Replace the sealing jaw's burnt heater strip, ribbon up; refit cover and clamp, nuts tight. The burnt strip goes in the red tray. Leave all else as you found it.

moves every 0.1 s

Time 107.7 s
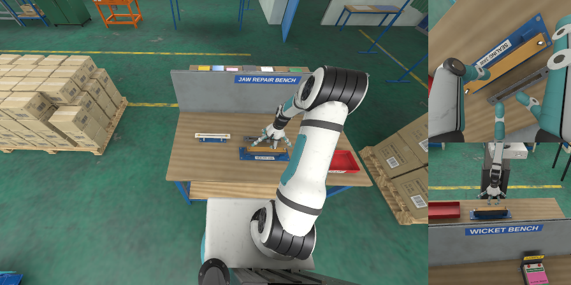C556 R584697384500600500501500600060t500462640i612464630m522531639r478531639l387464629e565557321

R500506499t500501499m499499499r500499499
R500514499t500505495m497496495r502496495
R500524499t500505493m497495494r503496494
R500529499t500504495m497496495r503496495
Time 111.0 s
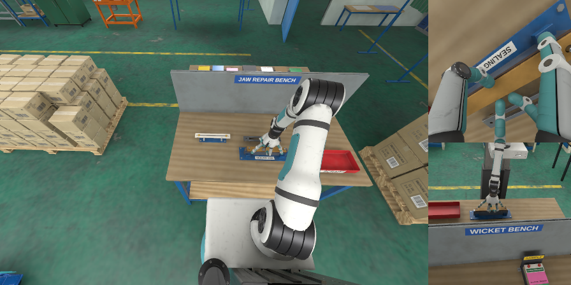C556 R584719384500600500502500600033t500474632i594469643m513520632r487520632l405469643e568570331

Ri496501502m499493497
R500497499i496502502l503501501
R500492498
R500489499i497501501l503501501
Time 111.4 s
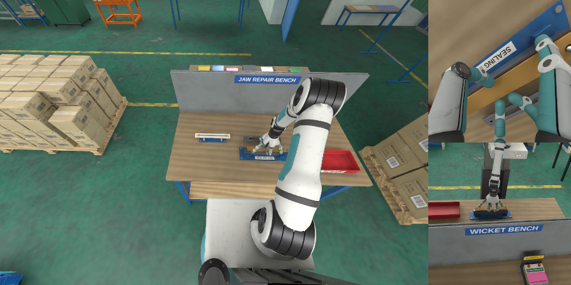C556 R584717384500600500502500600032t500473633i591470644m513519632r487519633l409470644e568569330

R501488499
R500488499
R500487499
R500487498
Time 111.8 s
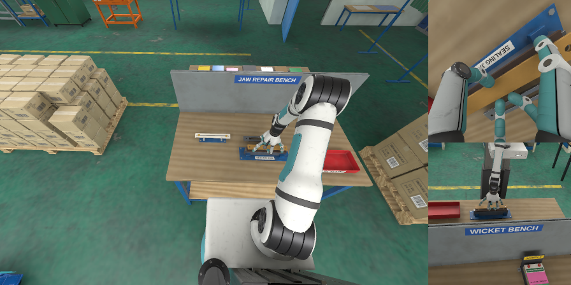C556 R584712384500600500502500600032t500473633i589470645m513519632r487519633l410470644e567566328

R500486496m500493497r500493497l501501501
R500484489
R500484479
R500490466
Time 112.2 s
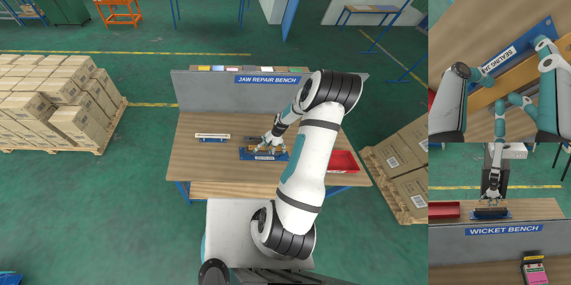C556 R584706378500600500502500600032t500473633i589470645m513519633r487519633l410470645e567560324

R499499456
R499513453
R499524457t500508495m501493497r499493497
R499535468
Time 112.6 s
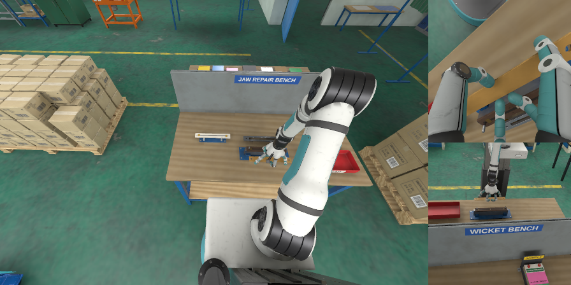C556 R584713360500600500502500600032t500473633i589470645m513519633r487519633l410470645e569557321

R499541480
R499540490
R500532496
R500522498
